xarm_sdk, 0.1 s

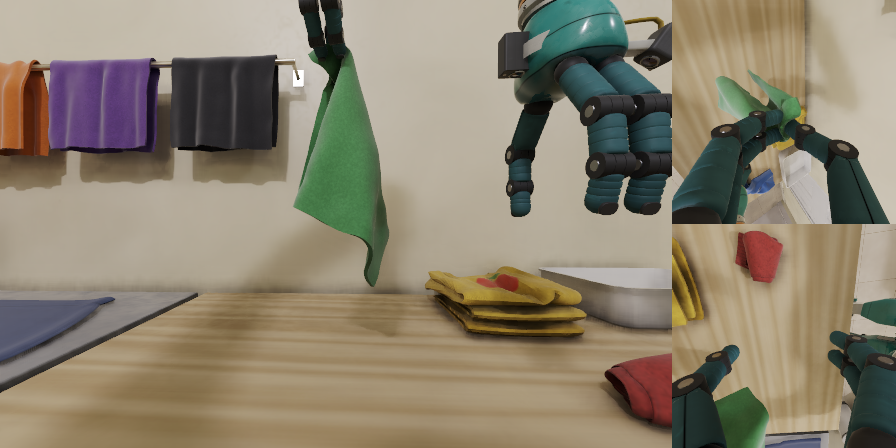R 434 -149 976, 1 0 -100, -100 1 -1, 100, tips 0 -59 145, 12 58 147, -12 58 147. L 532 49 1173, 52 -6 -85, 85 -10 52, 0, tips 0 8 144, 12 -8 145, -12 -8 145. Base. Head 6 0. Camera 182 9 954, 100 10 0, 10 -100 0
right.set_servo_cartesian([434.1, -149.4, 976.4, -179.5, 0.3, -90.3])
right.set_gripper_position(673)
right.move_thumb(0.0, -59.2, 145.5)
right.move_index(11.5, 57.7, 146.5)
right.move_middle(-11.5, 57.8, 146.5)
left.set_servo_cartesian([532.4, 49.3, 1173.3, 148.7, 0.1, 83.3])
left.set_gripper_position(0)
left.move_thumb(0.0, 8.3, 144.0)
left.move_index(11.5, -8.3, 145.5)
left.move_middle(-11.5, -8.2, 145.2)
base.move(0.0, 0.0, 0.0)
head.move(5.6, 0.0)

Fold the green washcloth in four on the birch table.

right.set_gripper_position(677)
right.move_thumb(0.0, -58.5, 145.8)
right.move_index(11.5, 57.5, 146.5)
right.move_middle(-11.5, 57.9, 146.5)
left.set_servo_cartesian([532.4, 49.3, 1173.4, 148.7, 0.1, 83.3])
left.move_thumb(0.0, -1.9, 138.5)
left.move_index(11.5, 0.2, 142.1)
left.move_middle(-11.5, 0.3, 141.3)
